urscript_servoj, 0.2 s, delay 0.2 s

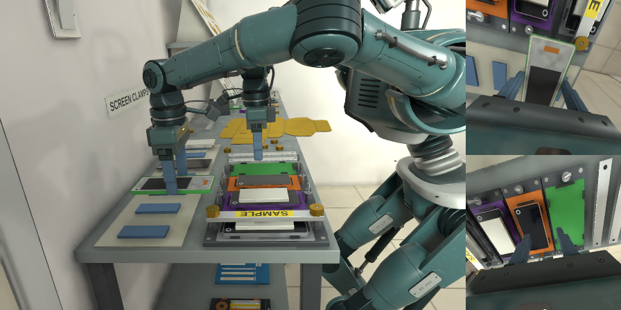R joints 119 -1 -113 91 -59 70 80, 392 67 86, -1 -1 -100, 0 -100 1, 51. L joints 116 32 -126 74 -63 76 32, 559 238 89, 1 0 -100, 0 100 0, 75. Torso joints 299. Base. Camera 382 808 343, 10 -94 -34, -99 -8 -7
servoj([2.0725, -0.0129, -1.9781, 1.5831, -1.0300, 1.2144, 1.3890]) # right
rq_move(137) # right
servoj([2.0234, 0.5594, -2.2019, 1.2995, -1.0922, 1.3277, 0.5571]) # left
rq_move(82) # left
set_torso([0.299])
set_base([0.000, 0.000, 0.0000])

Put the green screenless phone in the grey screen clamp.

servoj([2.0498, 0.2018, -2.0383, 1.5936, -1.0782, 1.2483, 1.1961]) # right
rq_move(99) # right
servoj([2.1089, 0.5374, -2.1813, 1.6337, -1.1055, 1.2525, 0.8763]) # left
rq_move(102) # left
set_base([0.000, 0.000, 0.0001])
